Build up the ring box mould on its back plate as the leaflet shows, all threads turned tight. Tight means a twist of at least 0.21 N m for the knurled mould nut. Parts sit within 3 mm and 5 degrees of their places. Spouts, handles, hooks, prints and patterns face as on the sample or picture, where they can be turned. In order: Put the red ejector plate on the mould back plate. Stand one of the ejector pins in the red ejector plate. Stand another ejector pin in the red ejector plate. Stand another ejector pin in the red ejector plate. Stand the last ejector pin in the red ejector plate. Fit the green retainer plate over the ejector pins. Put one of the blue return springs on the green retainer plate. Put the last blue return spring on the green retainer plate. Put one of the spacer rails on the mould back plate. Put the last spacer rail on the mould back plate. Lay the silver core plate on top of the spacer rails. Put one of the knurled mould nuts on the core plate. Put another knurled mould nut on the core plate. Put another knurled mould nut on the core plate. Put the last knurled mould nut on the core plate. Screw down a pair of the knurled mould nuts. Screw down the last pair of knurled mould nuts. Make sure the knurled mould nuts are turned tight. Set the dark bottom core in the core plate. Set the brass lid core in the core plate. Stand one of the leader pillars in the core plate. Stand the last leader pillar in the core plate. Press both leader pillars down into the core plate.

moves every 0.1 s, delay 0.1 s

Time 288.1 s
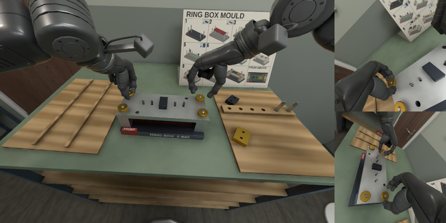C546 R525550323500600500415500553033t515523624i524571626m507572625r490540566l478539560e611519272 L469555327500600500493500400018t515469624i523436625m506435625r490460561l479460556e394518272 E496530

Lt504465483r500500497
Lr500500497l500500498
hold
Lr500499498l500500498
L501499499500503500500
L501499499500509500500
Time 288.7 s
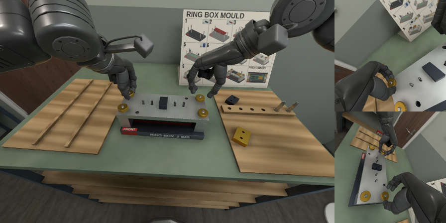C546 R525550323500600500415500553033t515523624i524571626m507572625r490540566l478539560e611519272 L468555327500600500492500400018t515469624i523436625m506435625r491459558l479460552e394518272 E496530

L501499499500513500500r499499499l500499499e494504497
L502499499500515500500
L502499498500516499500
L502499498500516499500t502464483r500499499l500499499
L502499498500516500500
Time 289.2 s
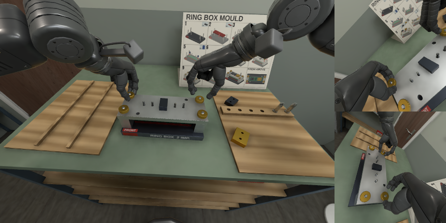C546 R525551324500600500415500553033t515523624i524571626m507572625r490540566l478539560e611520273 L468557328500600500471500404018t517469624i523435625m506436625r490458557l478459552e390522271 E496530

L502499498500516500500
L502498498500514500500
hold
Lt498464483m500516493r500499499
L502499498
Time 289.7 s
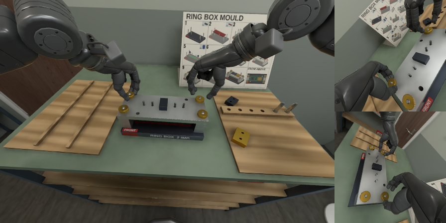C546 R525551324500600500415500553033t515523624i524571626m507572625r490540566l478539560e611520272 L468556327499600500454500411018t519469624i523435625m506436625r490458556l478458551e389524270 E496530

hold
L501499498500502499500
L501499499500506499500
L501499499500511500500t499465483i498516494m499518492
L500499499500515500500
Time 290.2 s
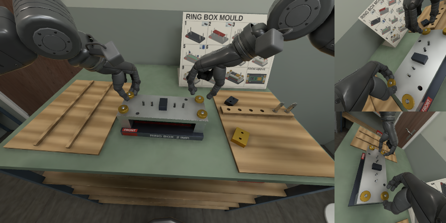C546 R525551324500600500415500553033t515523624i524571626m507572625r490540566l478539560e611520273 L469557327500600500447500415018t517469624i523437624m506435625r490457556l478458551e388526270 E496530

L500499499500516500500
L500499499500515500500t497465484i498515495
L500498499500514500500e499505501
L500498499500510500500t494465484
hold
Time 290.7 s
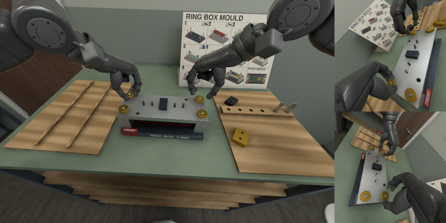C546 R525551324500600500415500553033t515523624i524571626m507572625r490540566l478539560e611520272 L468556327500600500429500429017t520468624i523437625m505436625r490457556l478458551e387528270 E496530

hold
hold
L501499499500505500500t492466483
L500499499500508500500
hold
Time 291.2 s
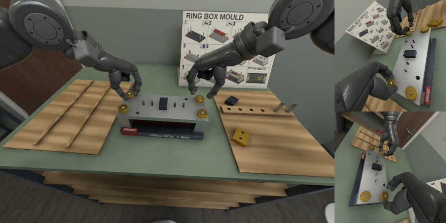C546 R525550324500600500415500553033t515523624i524571626m507572625r490540566l478539560e611520272 L469556327500600500426500433017t519468624i523437625m505435625r490457556l478458551e387529271 E496530

L500499499500503500500
Lt490466483
hold
hold
R500499494500504500500t500499500i500501500m500501500 Lt495482494i500508498m501510497
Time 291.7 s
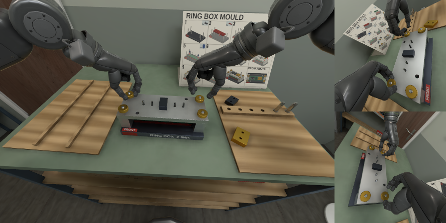C546 R525551324500600500416500554033t515523624i524571626m507572625r490540566l478539560e611520272 L468556327500600500424500435018t513469624i523436625m505435625r490457556l478458551e387529271 E496530

R499498489500508500500 Lt505499500i500501500m500501500
R499496483500512500500 L501499499t506500500i500499500m500499500
R499496480500515500500t500499500 Lt504500500i499499500m500498500
R499497478500518500500 Lt503500500i499498500m500497500
R499498479501519500500 Lt502501500i499497500m500497500
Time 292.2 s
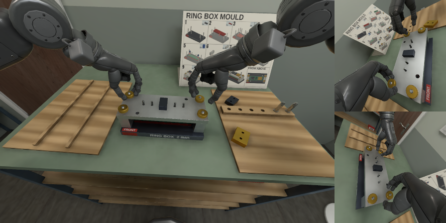C546 R524550316500600500429500570036t515521624i524572626m507573625r490540566l478539560e613517268 L469556327500600500424500435023t518472625i523434625m505433626r490457556l478458551e387529271 E496530

R499499482501518500500 Lt500508500i500492500m500492500r500502504l500501503
R498501484500516500500 Lt497508500i501494500m501494500r500501503
R498508485499511500500 Lt497505500i501497500m501498500r500502507l501502506
R499514487 L499497499t497501500m501501500r500500504l500501504
R500514491 L500488498r500501503l500500503
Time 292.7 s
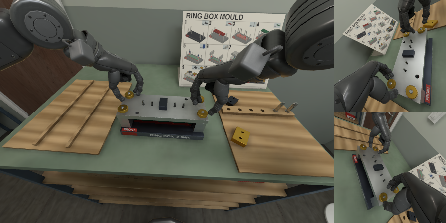C546 R524553309500600500446500584036t515521624i524572626m507573625r490540566l478539560e613514266 L469556327500600500424500435036t516479625i524428625m506427625r490459562l478460556e387529271 E496530

R500510496e501501499 L500479496500499500500r500500502l500500502
L500477489500495500500i500499500
L498483482500489500500r500500502e495486490
L497490476501485500500r500500502l500500501e491486486
L497496475500482500500e491487485
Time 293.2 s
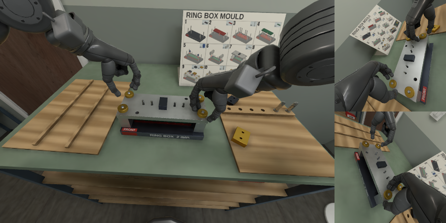C546 R524555308500600500446500584036t515521624i524572626m507573625r490540566l478539560e613514265 L468548321500600500433500426036t515479625i524427625m506428625r490459565l478460558e386523267 E496530

L497502477500482500500r500500502
L498505481500483500500
L499512483500489500500l501501501
L499517486500495500500
L499517491
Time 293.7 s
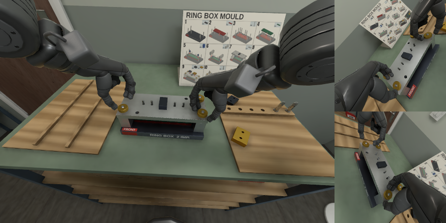C546 R524555308500600500446500584036t515521624i524572626m507573625r490540566l478539560e613514266 L467552312500600500451500413036t515479625i524427625m506428625r490459566l479461560e383521263 E496530

L499511496
L500505499
hold
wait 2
R500500499t500506500i500493500m500495500 L501499499500499500500t500494500i500505500m500506500
R500500499500499500500t500512500i500488500m500489500 L501500499t500488500i500511500m500512500
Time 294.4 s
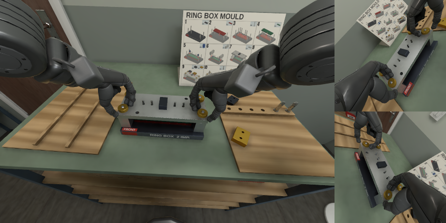C546 R524555308500600500446500584036t515521624i524572626m507573625r490540566l478539560e613514266 L467556311500600500451500413036t515479625i524427625m506428625r490459567l479461560e382523263 E496530

Rt500512500i500488500m500488500 Lt500487500i500512500m500512500
Rt500505500m500495500 Lt500497499i500500499m500501499r500500499
Rt500507498i499494498m499498499 L500500498t501487495i499503498m500506496r500500498l500499498
Rt502522492i497488495m499492495r500501498l501500498 Lt503473488i498510496m499512493r500500497l500500497
Rt504534485i496482493m499485493r500500497 Lt504466485i498515495m499517492r500500497l501500497
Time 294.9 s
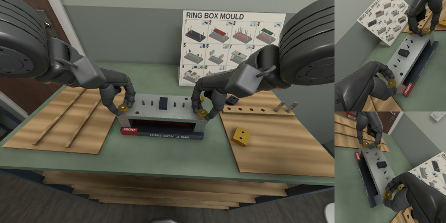C546 R524555308500600500445500584021t515528625i525563626m506565626r490540566l478539560e614514266 L467556311500600500452500412021t515470624i524434625m506434625r490459565l479461559e382523263 E496530

Rt504537483i496480492m499484492l501501497 Lt503468486i498515495r500500497l501500497
Ri496478491m499483492r500500497 Lt503467485i497517494m500519492r500500497
Rr500500497l501500497 Lr500500497l500500498
Rr500500497l500500498 Lr499500497l500500498
Rm501484493r500500497l500500498
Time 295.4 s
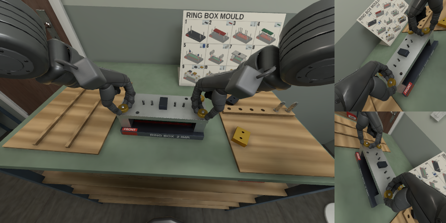C546 R524556308500600500445500584018t515530624i523563626m504563624r490540561l479540555e614514266 L467556311500600500452500412019t516469624i523435625m506435625r490460560l479461554e382523263 E496530

Rr500500497l500500498 Lr500499497l500499498
hold
Rr500501498l500501498
Lr500499498l500499499
hold
Rt504536483r499501499l500501499
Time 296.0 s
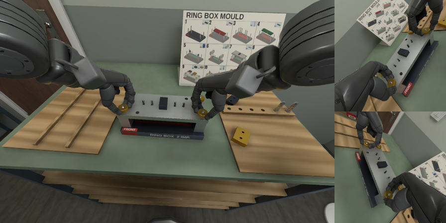C546 R524556308500600500445500584018t515530624i523564626m506564625r490541557l478541552e614514266 L467556311500600500452500412019t516469624i523435625m506435625r490458556l478459551e382523263 E496530

Lt502467485r499499499l500499499
L501498499
Rr500502499
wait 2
R501499499501505500500 L501498499500505500500
R502499500501511500500 L501498498500511500500
R502499500500514499500 L501498498500514500500
R502499500500514499500 L501498499500514500500
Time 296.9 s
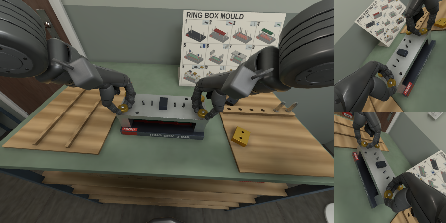C546 R524556308499600500453499588018t514530624i523563626m506564625r490543556l478542551e612512266 L468556311500600500444500417019t516469624i523435624m506435625r490457556l478458551e382524263 E496530

R502499500500514500500 L501498499500514500500
R503498500500515500500 L501498498500514500500
R503498500500515500500 L501498498500514500500e498503499
R503499500500514499500 L501498499500513500500t498467485i499516495
R503499499500510499500t511536483i497480492m499482491 L501498499500509500500
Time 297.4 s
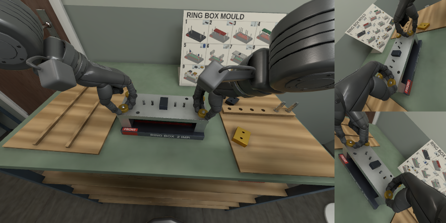C546 R524556307499600500474500597018t509530624i523562625m506564625r490543556l478542551e609508267 L468556311500600500426500432017t520468624i523436624m506435625r490457556l478458551e381527263 E496530

Lt495468485
R504498500500502500500t513536483
hold
Rt514536483m498481491 Lt493468485i497515495
hold
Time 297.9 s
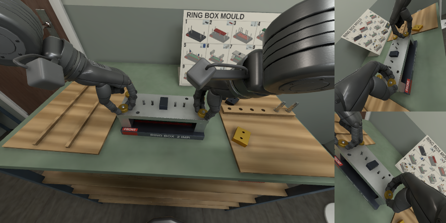C546 R524556307500600500480500598017t509531624i525561625m507565625r490543556l478542551e608507268 L468556311500600500423500436017t520468624i524437625m505435625r490457556l478458551e381527263 E496530

hold
L502498498
Rt514536483
Lt492468484
hold
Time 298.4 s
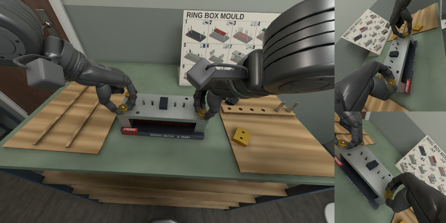C546 R524556307500600500480500598017t511530624i525562626m505564625r490543556l478542551e608507268 L468556311500600500423500436017t519468624i523437625m505435625r490457556l478458551e381527263 E496530

L502498499
hold
R503499499500503500500t514537483 L501498499500503500500
R503499499500508500500e494492500 L501498499500508500500
R503499499500511499500 L501498499500512500500t493467485i498513495
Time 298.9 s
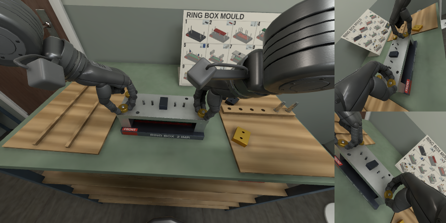C546 R524556307499600500481500598018t512530624i525562626m505564625r490543556l478542551e607506268 L468556311500600500422500438017t518469624i523437625m505435625r490457556l478458551e381528263 E496530

R502498499500512499500 L501498499500514500500
R502499499500510500500e492498506 L501498499500511500500
R503499499500507500500t514537482i496479491m500482492 Lt492467484
hold
hold
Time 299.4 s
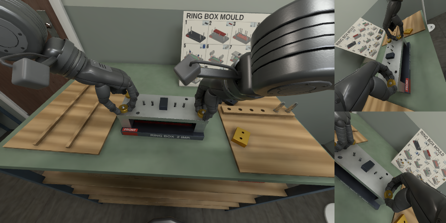C546 R524556308500600500495500600017t513530624i526562626m505564625r490543556l478542551e604504269 L468556311500600500413500450017t518469624i523438624m505435625r490457556l478458551e381530264 E496530

Ri493478491
Lt491467484
Rt513536483m500485493
R501499499500503500500
R501499499500507500500
R500499499500511500500t513535483
